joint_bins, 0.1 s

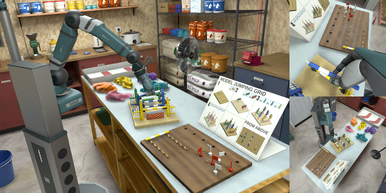R joints 63 22 110 29 77, 338 -460 200, 59 14 -80, -53 -68 -51, 0, tips 15 35 124, 16 57 126, 6 44 67. Torso joints 703. Base. Camera -702 -1179 684, 74 55 -37, 57 -82 -7

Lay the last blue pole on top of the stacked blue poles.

117 128 129 131 144 0 128 128 128 128 128 128 128 128 128 128 128 128 128
